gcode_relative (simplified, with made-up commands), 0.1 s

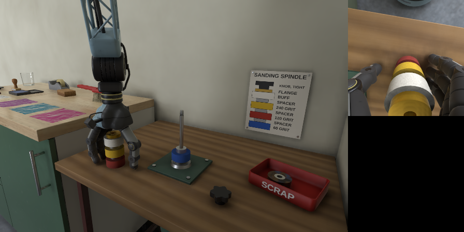R 633 149 26, -1 0 -100, -31 95 0, 99, tips 0 -67 176, 30 56 178, 0 55 178, -30 56 178. Base. Camera 343 -402 335, 67 68 -28, 71 -70 0

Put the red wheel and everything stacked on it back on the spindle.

G91 G1 X0.0 Y0.0 Z0.0 A0.0 B0.0 C0.0 S86.1
M100 (thumb) 0.0 3.4 -0.1
M100 (index) 0.0 2.7 0.0
M100 (middle) 0.0 -3.6 0.0
M100 (ring) 0.0 2.7 0.0
